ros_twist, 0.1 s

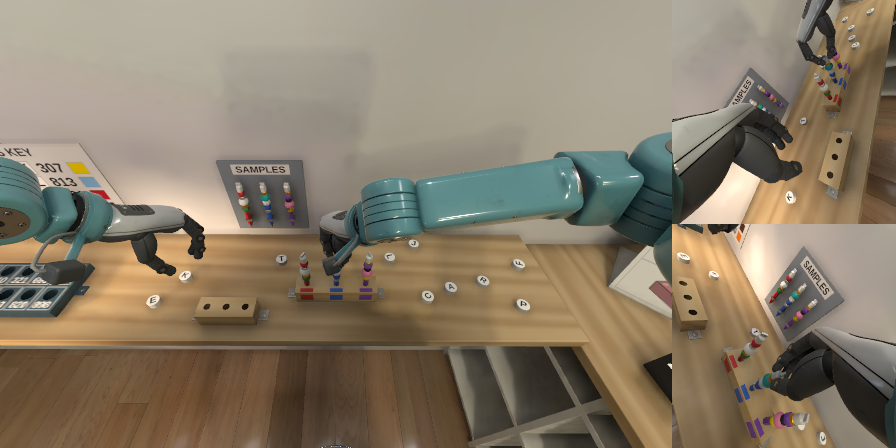R 451 -3 139, -1 -1 -100, 87 49 -1, 6, tips 15 35 124, 24 57 125, 7 56 125. L 410 264 187, 0 0 -100, -82 58 0, 30, tips 15 -24 125, 24 -69 125, 6 -69 125. Base. Head 0 45. Camera 135 0 548, 71 0 -71, 0 -100 0

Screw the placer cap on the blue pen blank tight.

right_twist: {linear: {x: 0.004, y: 0.005, z: -0.003}, angular: {x: 0.01, y: -0.03, z: -1.98}}
right_gripper: {position: 0.000}
right_thumb: {thumb_x: 0.000, thumb_y: 0.000, thumb_z: 0.000}
right_index: {index_x: 0.000, index_y: 0.000, index_z: 0.000}
right_middle: {middle_x: 0.000, middle_y: 0.000, middle_z: 0.000}
left_twist: {linear: {x: 0.000, y: 0.000, z: 0.000}, angular: {x: 0.00, y: 0.00, z: 0.00}}
left_gripper: {position: 0.030}
left_thumb: {thumb_x: 0.000, thumb_y: 0.000, thumb_z: 0.000}
left_index: {index_x: 0.000, index_y: 0.000, index_z: 0.000}
left_middle: {middle_x: 0.000, middle_y: 0.000, middle_z: 0.000}
cmd_vel: {linear: {x: 0.000, y: 0.000}, angular: {z: 0.00}}
head: {pan: 0.00, tilt: 0.00}
